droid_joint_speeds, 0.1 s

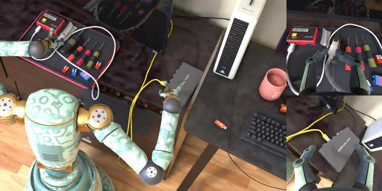R joints 114 135 -84 130 101 -52 50, 280 -419 108, 82 4 -56, 33 -84 42, 70, tips 0 -41 96, 0 40 97. L joints 112 49 -92 133 47 -65 162, 454 55 105, 76 -32 -57, -39 -92 0, 6, tips 0 6 94, 0 -12 97. Torso joints 185. Camera -696 -319 1714, 50 0 -87, 10 -99 5

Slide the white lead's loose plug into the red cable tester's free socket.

[0.00, 0.00, 0.00, 0.00, 0.00, 0.00, 0.00, 0.15, 0.000, 0.000, 0.000, 0.000, 0.000, 0.000, -0.24, 0.44, -0.06, -0.16, -0.17, 0.10, -0.13, 1.00, 0.000, 0.000, 0.000, 0.000, 0.000, 0.000, 0.000]
